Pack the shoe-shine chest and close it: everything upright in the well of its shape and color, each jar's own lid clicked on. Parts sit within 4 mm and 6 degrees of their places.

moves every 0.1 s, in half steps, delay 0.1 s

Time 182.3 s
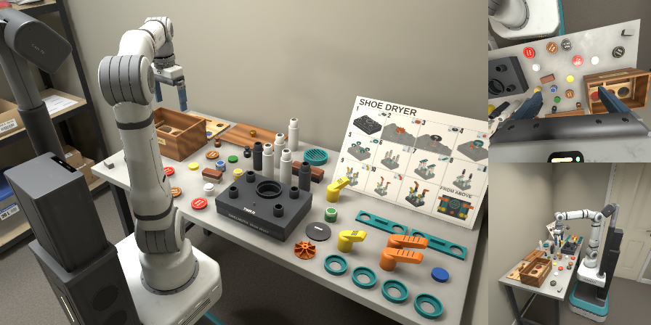C533 R437623517500600499424501565110e439566424

hold
R495496503500502500500
R485490507500504500485
R459502521500514500500
R424526537500524500478
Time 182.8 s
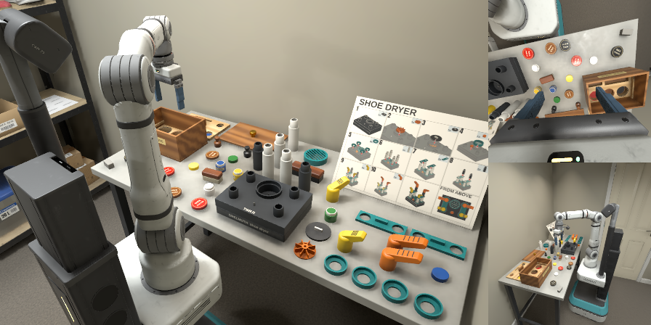C533 R434622518500600499426501568095e439566425

R391564555500534500500
R371598565501540502480
R363626567501544502500
R361642568501546502500
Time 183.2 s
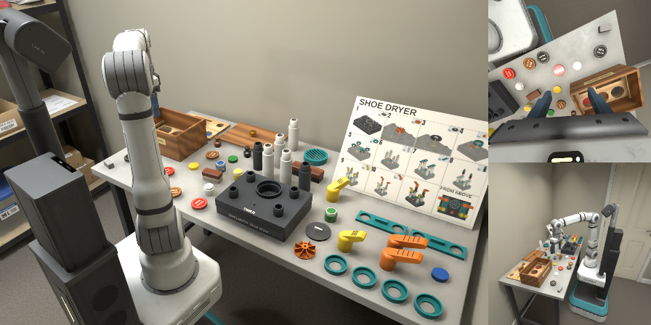C533 R410639530501600499446501584066e434568441

R366646565501544502500
R379644560501538502500
R409626546501528502500
R445600529501518502500
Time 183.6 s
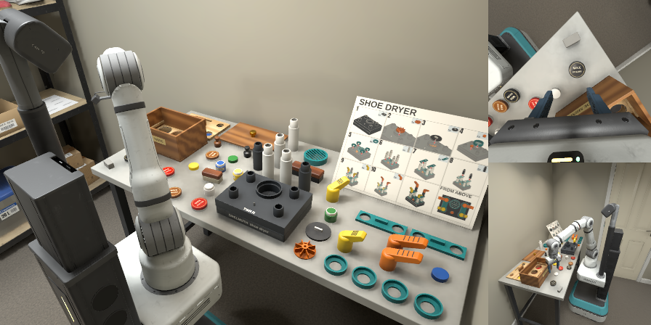C533 R386667541501600499470501595066e421576462

R475564513504510502500
R491536505
R498514501
hold
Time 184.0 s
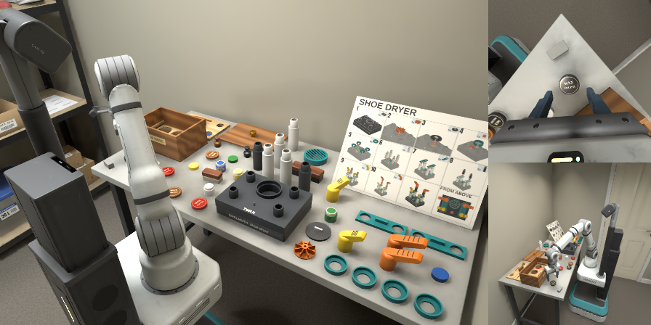C533 R383676543500600500474500597066e419579466

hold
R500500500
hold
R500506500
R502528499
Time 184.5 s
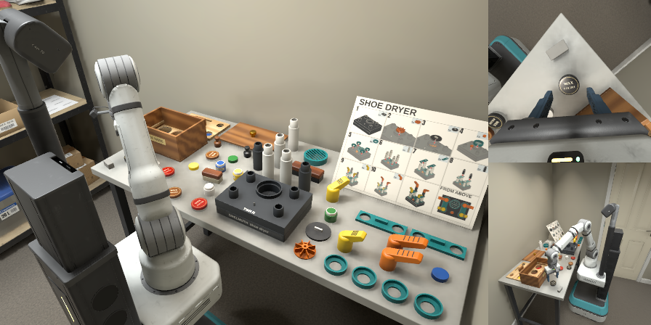C533 R383677543500600500474500597066e419579466

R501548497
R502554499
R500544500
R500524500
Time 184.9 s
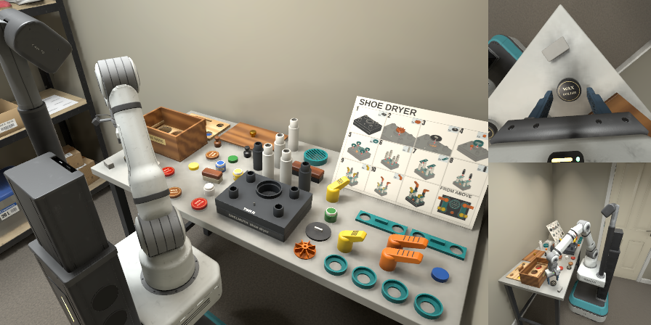C533 R384686543500600500474500597066e417581469

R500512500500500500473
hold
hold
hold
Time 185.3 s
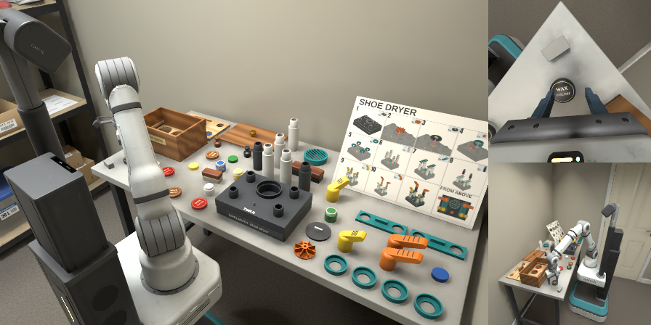C533 R384686543500600499474501597051e417581470

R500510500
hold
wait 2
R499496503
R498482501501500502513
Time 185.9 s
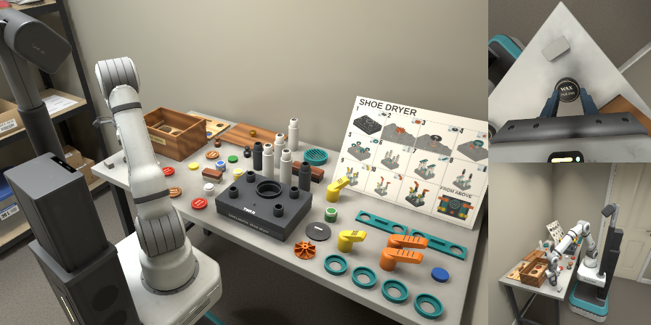C533 R384686542500600499474501597040e417581469

R499470498
R499466494502500499527
R498472492
R498476492500500500500
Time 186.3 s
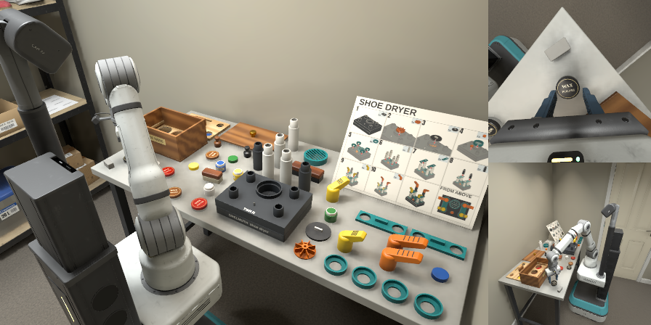C533 R383681542500600500474500597060e418579466

R499484494
hold
hold
hold
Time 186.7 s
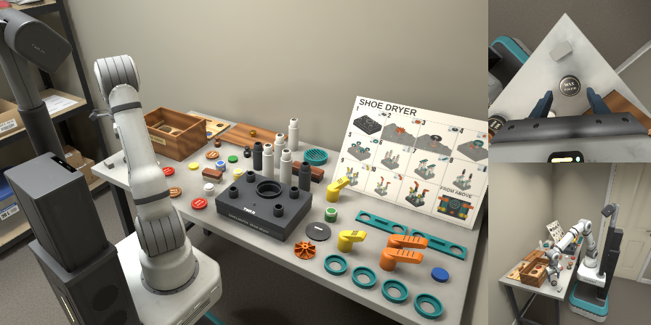C533 R383678541500600500474500597066e419578465

R500520500
R500538500
R500544500
R500530500
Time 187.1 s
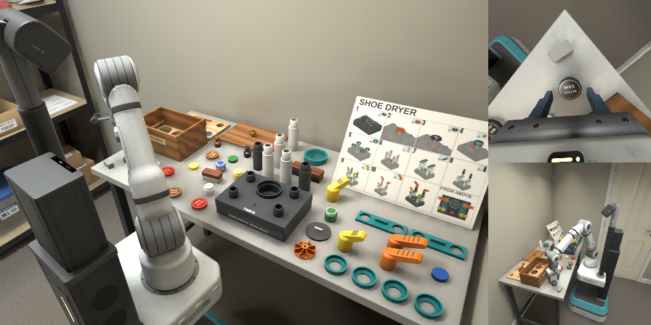C533 R383684541500600500474500597066e418580467

R500518500
R500512500
R500508500
hold
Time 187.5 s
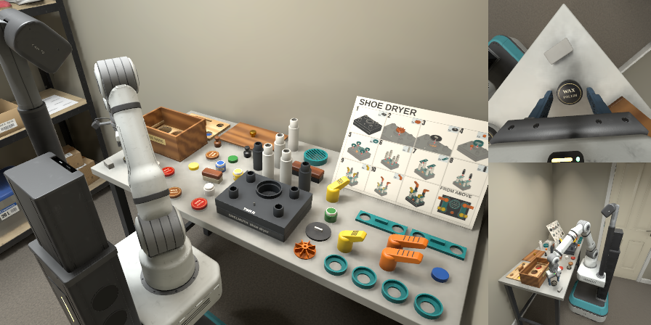C533 R383687541500600500474500597066e417580469

hold
R500498500500500500473
hold
hold
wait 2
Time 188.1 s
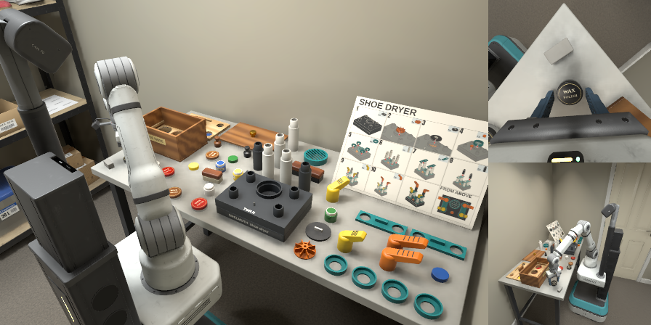C533 R383687541500600500474500597052e417580468

R500500500
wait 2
R500494500
R500482500
R500456500
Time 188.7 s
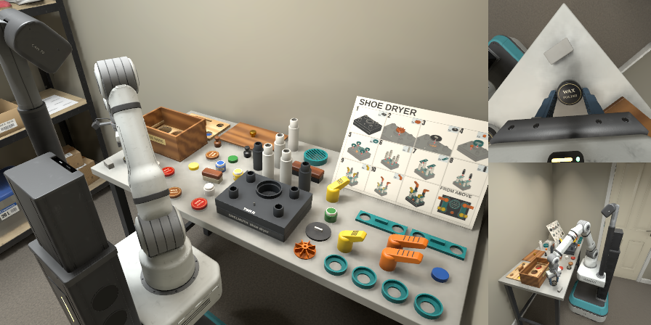C533 R383686541500600500474500597051e417580468

R500428500
R503398505
R508382514
R524382539
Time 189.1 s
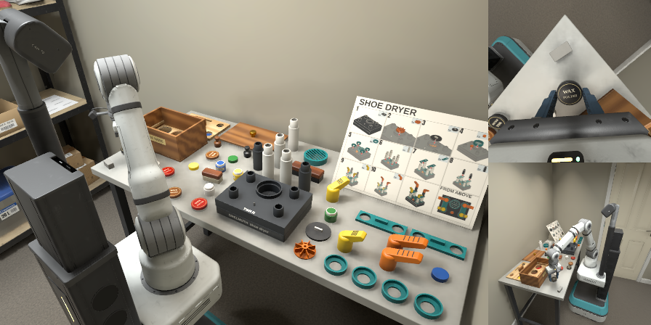C533 R383671542500600500474500597051e420577463

R539394568
R556426599
R566458616
R572494625
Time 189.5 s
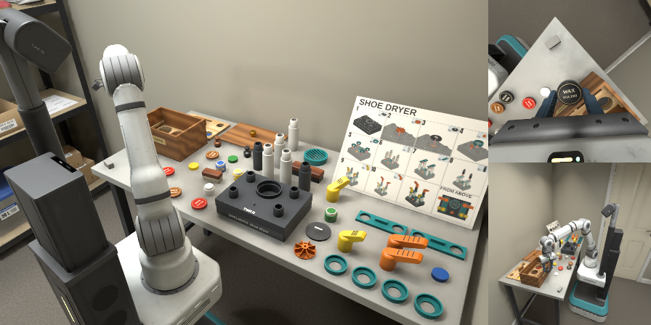C533 R392652556500600500474500597051e423581472

R572514625502498499500
R564526616
R556526599
R538518566
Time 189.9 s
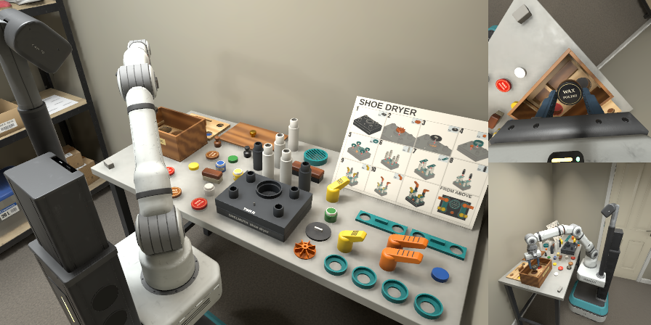C533 R405654580500600499473500596051e425596491

R520510537
R506502513
hold
hold
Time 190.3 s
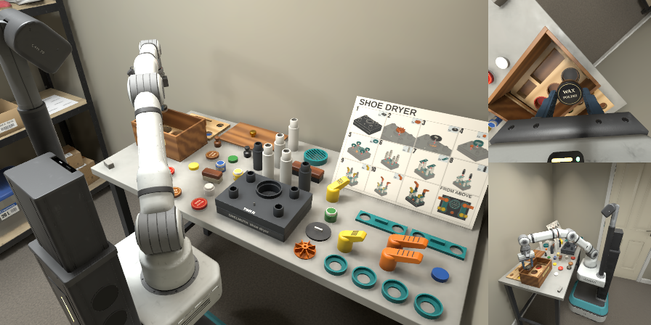C533 R409656587500600500473500596051e426600496

hold
hold
R498520501
R495542503
R496570505
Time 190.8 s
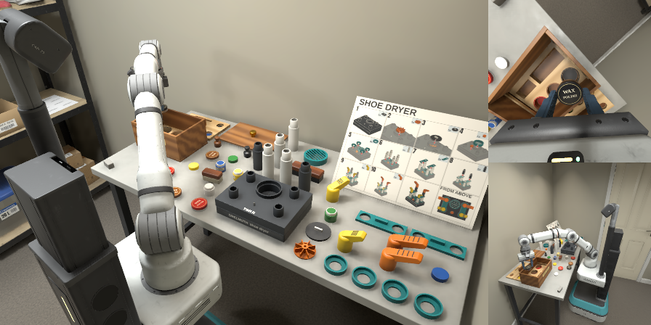C533 R409659587500600500473500596051e426600496

R498582504
R500582500
R500570500
R500548500
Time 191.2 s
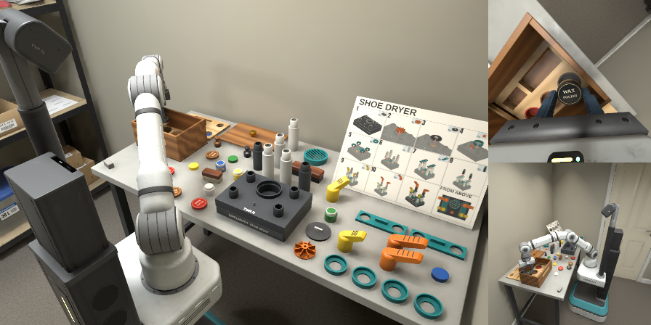C533 R408674588500600500473500596051e425602497

R500534500
R500526500
R500522500
R500514500
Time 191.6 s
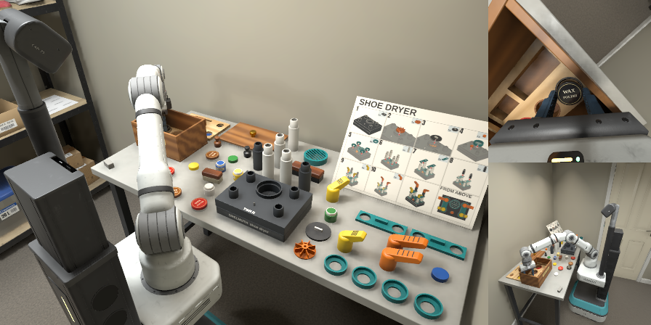C533 R408682588500600500473500596051e425603498

hold
hold
hold
R500500500500500500510
R500500500500500500506
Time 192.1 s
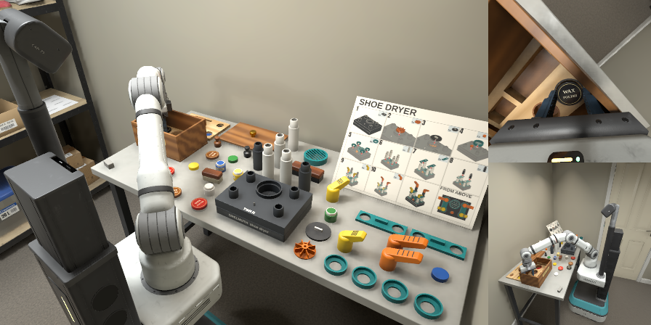C533 R408683588500600500473500596051e425603498

hold
hold
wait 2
R500490500
R500476500
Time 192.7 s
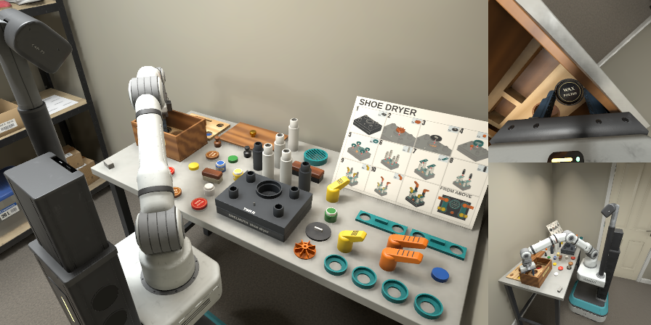C533 R408683588500600500473500596057e425603498

R499446498
R501420497
R501396497
R503390498
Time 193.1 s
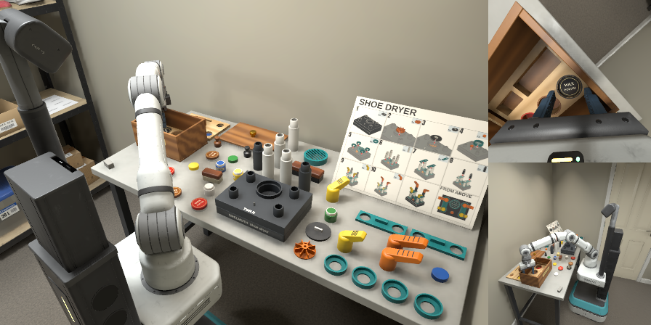C533 R408671588500600500473500596057e425601496

R515406486
R532432471500498500503
R563462445
R588484425500496500506
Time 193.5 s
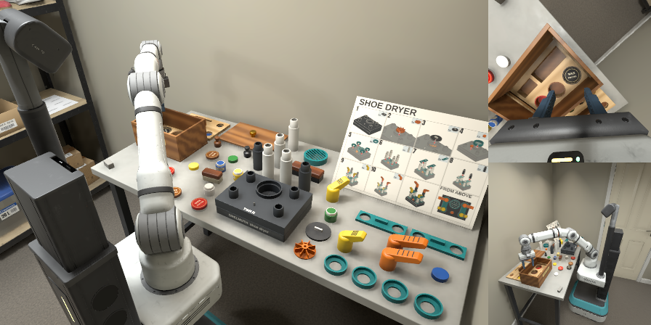C533 R412654584500600501472499596057e429594490

R608496408
R612500404499496498503
R613500401499496498500
R614502402499494498500
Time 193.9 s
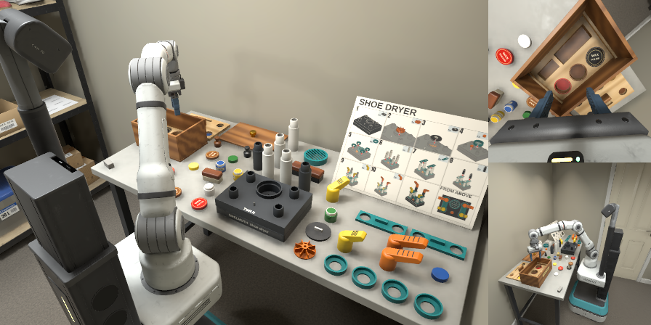C533 R434653566500600500470500595066e438579471

R612510404500494500500
R606524409
R588554425497496499500
R566580443
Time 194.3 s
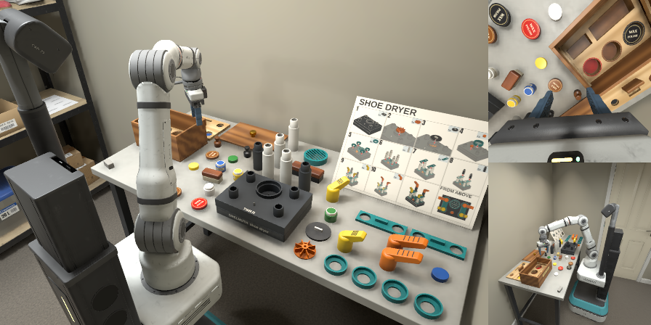C533 R455656547499600501467499594066e445572457

R538598470499498498500
R516594488
R503570498
R500542500
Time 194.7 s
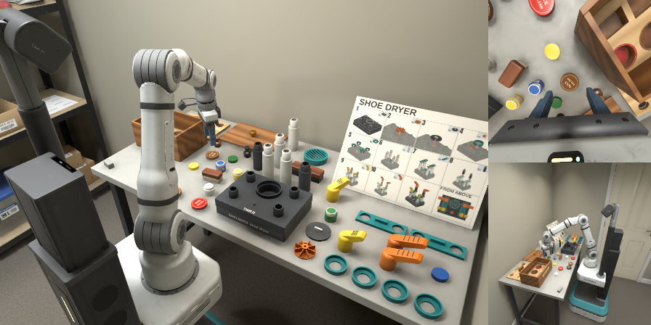C533 R462675541500600500466500594066e447574460

R500514500
hold
hold
hold
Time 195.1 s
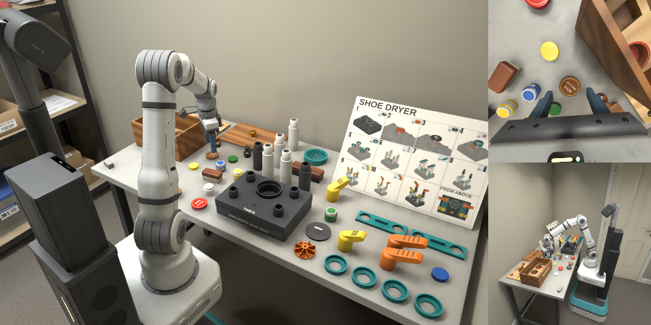C533 R462678541500600500466500594066e447574461

R501520502
R501540502
R503546501
R502532499
R500518500
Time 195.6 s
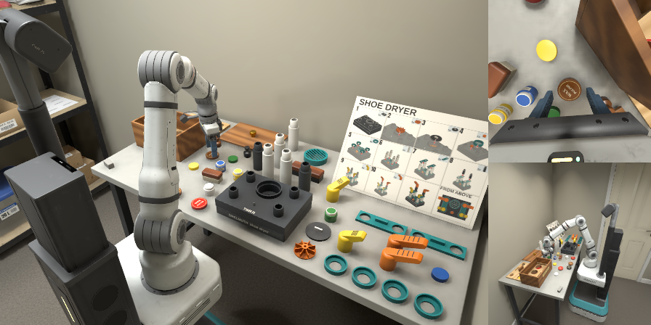C533 R462685541500600500466500594066e448576464

R498512501
R500506500
hold
hold
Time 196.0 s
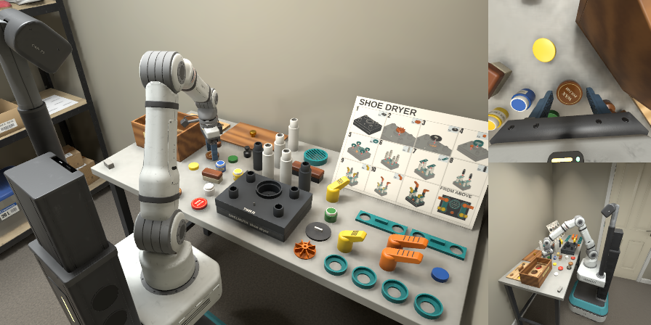C533 R462687541500600500466500594066e448576465

R500500500500500500474
hold
hold
hold
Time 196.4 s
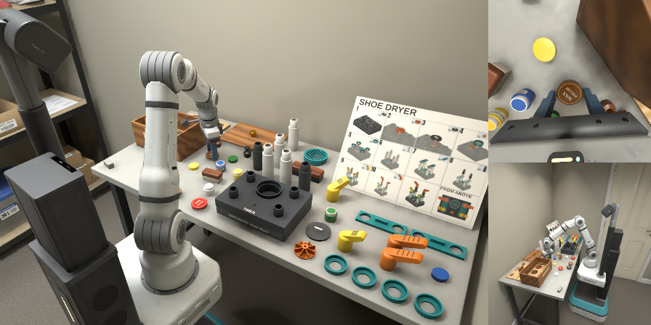C533 R462687541500600500466500594051e448576465

hold
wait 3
R500492500
R500482500
R500454500
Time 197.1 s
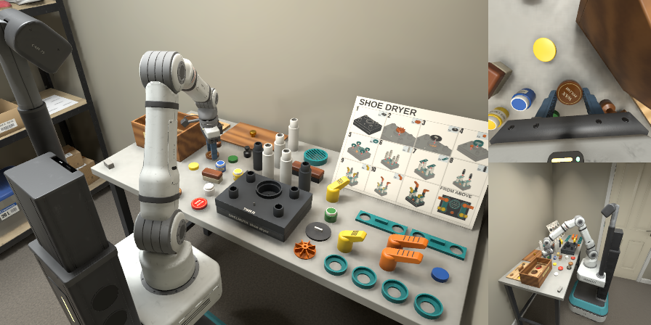C533 R462686541500600500466500594050e448576464

R498428501
R495398503
R486384508
R467382530
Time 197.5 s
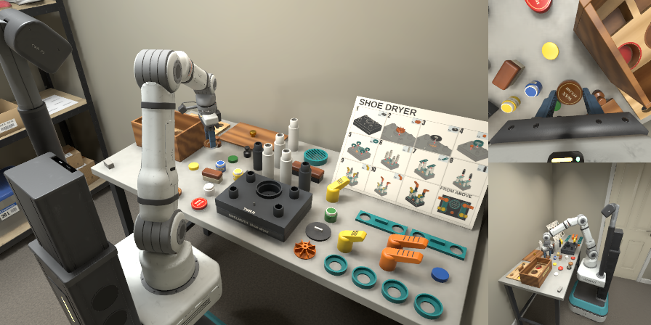C533 R461668542500600501466500594050e446573457

R441394553498498501500
R416426577498496501500
R401458591500494500500
R393492598
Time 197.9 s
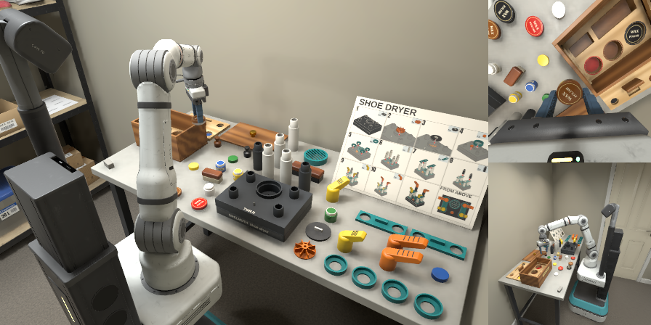C533 R447651556500600500464500593050e442575464

R393512598500496500500
R403524587501496502500
R418526576501496502500
R444518550
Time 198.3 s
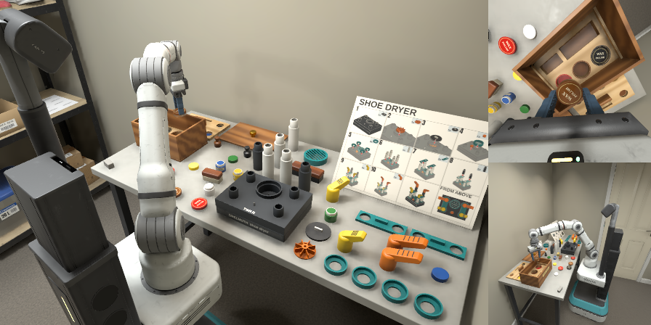C533 R427655574500600500461501592051e435586481

R468512529
R487504510
hold
hold
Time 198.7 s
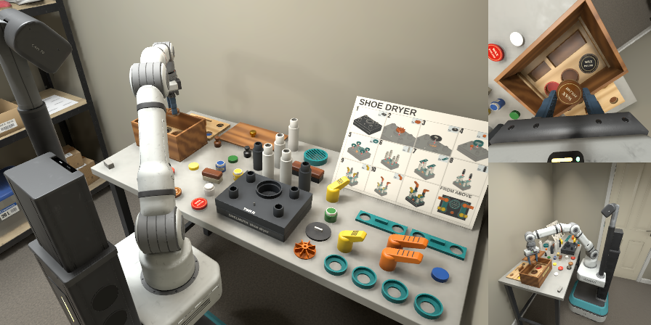C533 R423656577500600500461500592051e433589485

hold
R501520502
R502544503
R502572503
R501584502
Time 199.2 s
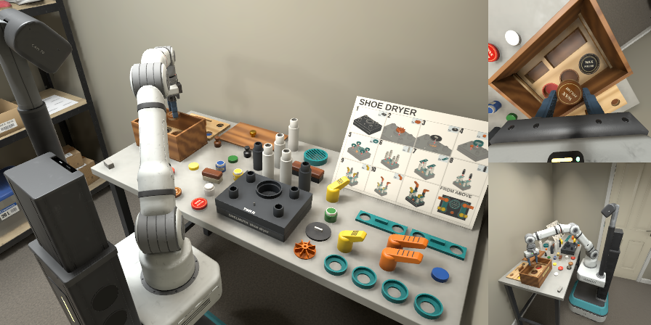C533 R423664578500600500461500592051e433590486

R500582500
R500570500
R500550500
R500534500
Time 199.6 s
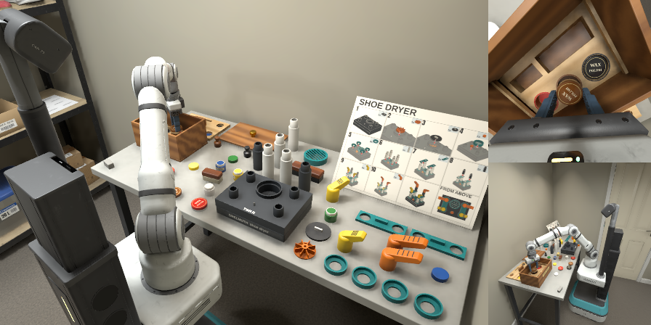C533 R423678578500600500461500592051e432592489

R500524500
R500522500
hold
hold
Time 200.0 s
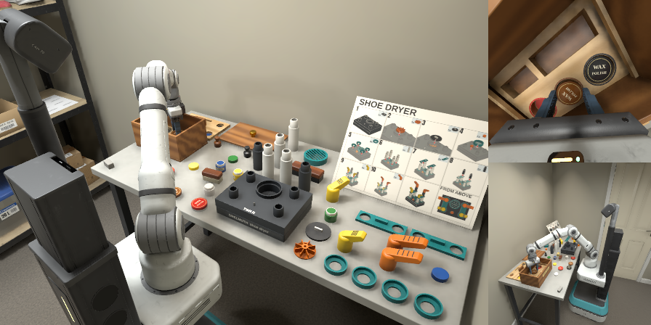C533 R423683578500600500461500592051e432593490

hold
R500500500
hold
R500500500500500500510
R499500498500500500506
hold
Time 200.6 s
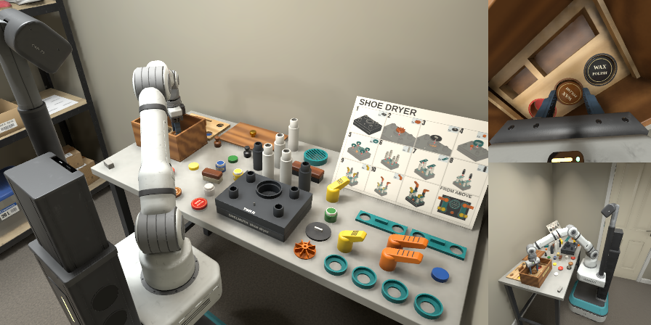C533 R423683578500600500461500592051e432593490

hold
hold
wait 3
R500494500
R500484500
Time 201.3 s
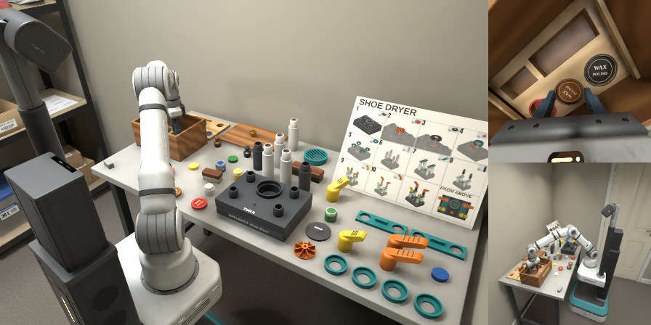C533 R423683578500600500461500592057e432593490

R500464500
R500442493
R499418472
R500406446500502500504
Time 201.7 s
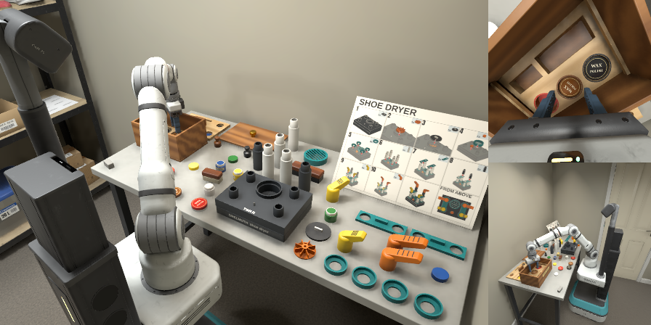C533 R423672576500600500461500592057e433590486

R500406408500506500500
R500416381500508500506
R499436360500510500500
R499462356500510500500
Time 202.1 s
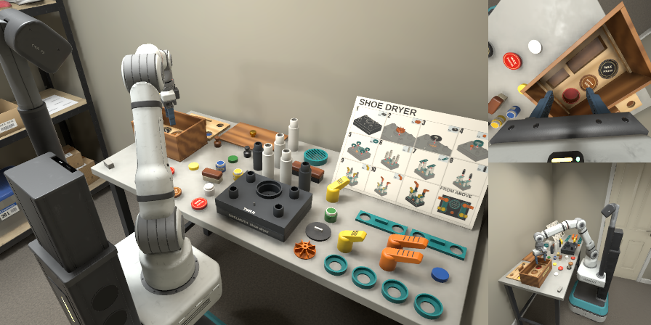C533 R423656554500600501466499594064e434575464

R499494353497510499500
R500522357497510499500
R499556372497508499500
R500584392498506501503
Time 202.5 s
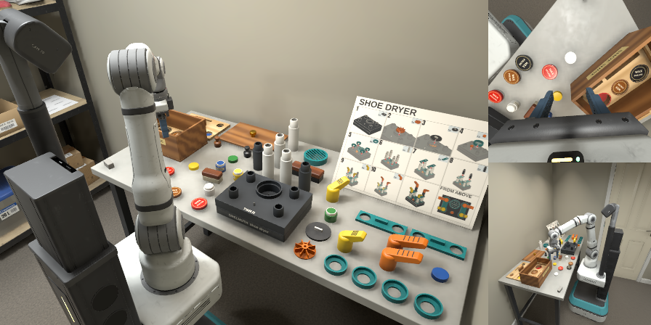C533 R423659527500600501472499596064e436567440

R498596428498504501500
R500590462
R499566487
R500538496
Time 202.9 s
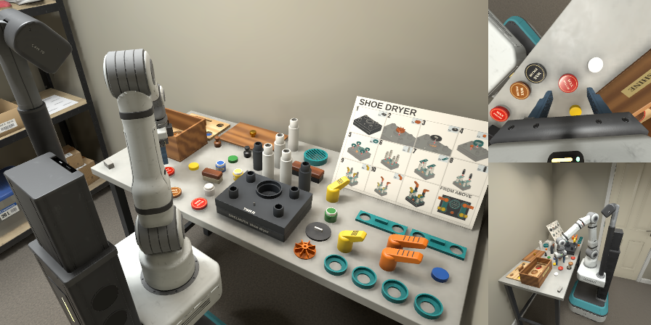C533 R423676516500600500474500596067e436567439

R500514500
hold
hold
hold
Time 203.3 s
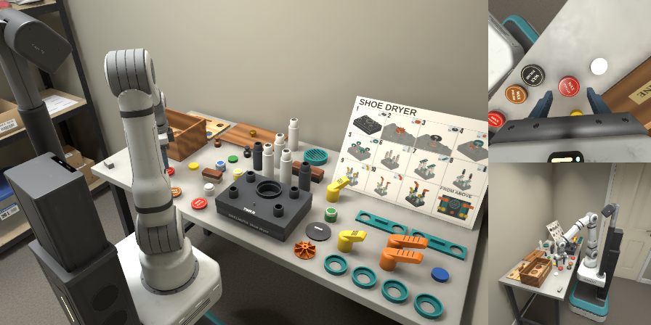C533 R423678516500600500474500596067e436567440

R502520499
R503540498500502500500
R503544498
R502532499
R500520500
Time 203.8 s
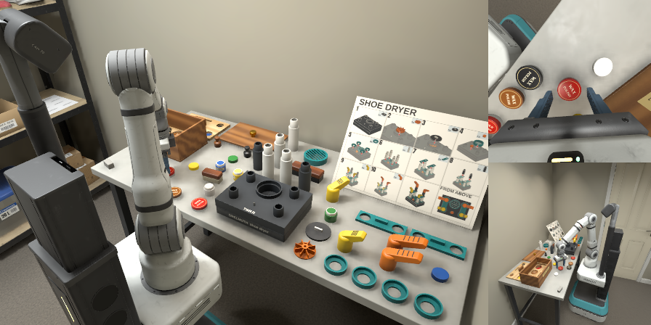C533 R423684516500600500474500597067e436568444

R500514500
hold
hold
hold
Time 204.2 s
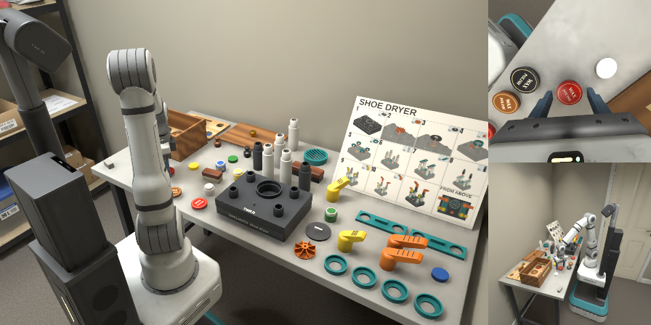C533 R423687516500600500474500597067e435569445

R500500500500500500472
hold
hold
hold
hold
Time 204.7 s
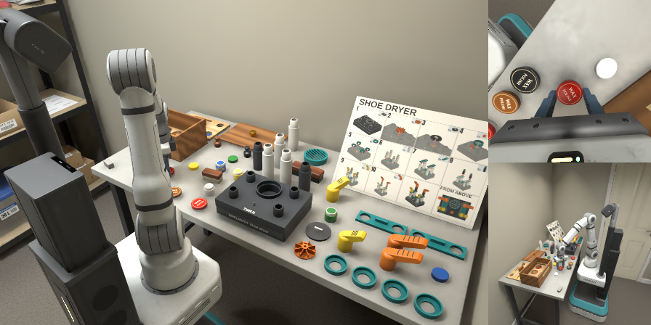C533 R423687516500600500474500597051e435569445

hold
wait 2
R500492500
R500482500
R500456500
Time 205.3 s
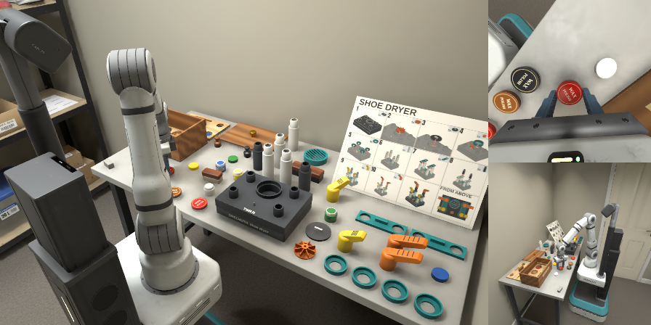C533 R423685516500600500474500597051e435568444

R500428500
R502398503
R506384513
R513384544
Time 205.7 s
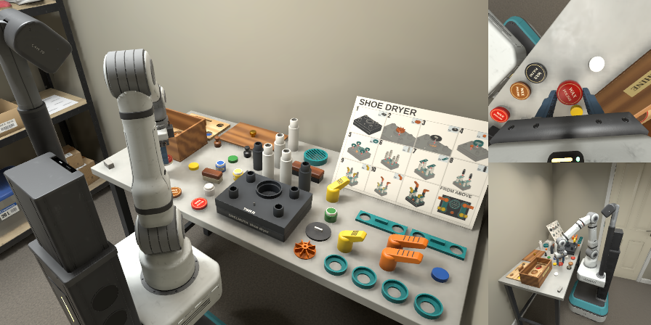C533 R424667517500600500474500597051e437566435

R521394576
R530426611
R537458630
R539494640
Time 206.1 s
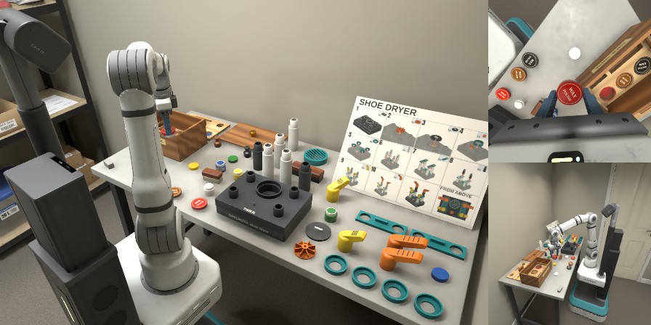C533 R429651536500600500474500597051e437569447

R539516640
R536526628
R532526610
R521518574
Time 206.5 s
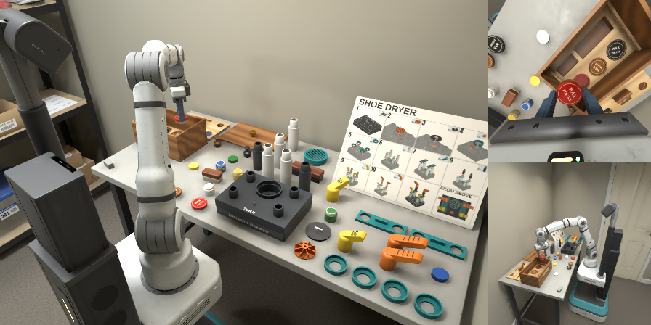C533 R436655562500600499475501597051e438578470

R511512540
R503504517
hold
hold
